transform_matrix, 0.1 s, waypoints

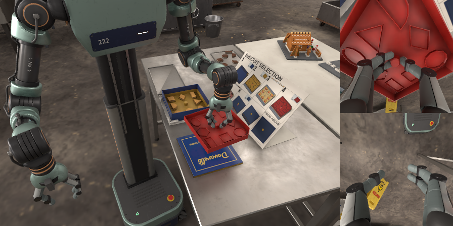R 403 -341 185, 0 0 -100, 0 100 0, 50, tips 0 -34 145, 12 33 146, -12 33 146. L 326 281 144, 0 0 -100, 76 65 0, 12, tips 0 15 145, 12 -13 146, -12 -16 147. Base. Camera 887 -190 822, -69 31 -65, 44 90 -4
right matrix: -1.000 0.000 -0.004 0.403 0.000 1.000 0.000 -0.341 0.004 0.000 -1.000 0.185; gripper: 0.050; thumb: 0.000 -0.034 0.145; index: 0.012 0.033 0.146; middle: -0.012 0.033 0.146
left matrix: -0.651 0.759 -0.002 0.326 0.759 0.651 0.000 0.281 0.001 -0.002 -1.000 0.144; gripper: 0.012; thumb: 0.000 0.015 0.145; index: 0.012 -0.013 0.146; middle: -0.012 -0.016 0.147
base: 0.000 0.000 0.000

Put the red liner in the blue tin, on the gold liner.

right matrix: -1.000 0.001 -0.001 0.401 0.001 1.000 -0.001 -0.341 0.001 -0.001 -1.000 0.185; gripper: 0.049
left matrix: -0.657 0.754 0.000 0.324 0.754 0.657 -0.003 0.281 -0.002 -0.002 -1.000 0.145; gripper: 0.000; thumb: 0.000 0.009 0.143; index: 0.012 -0.010 0.145; middle: -0.012 -0.008 0.144
base: -0.059 0.013 -0.018
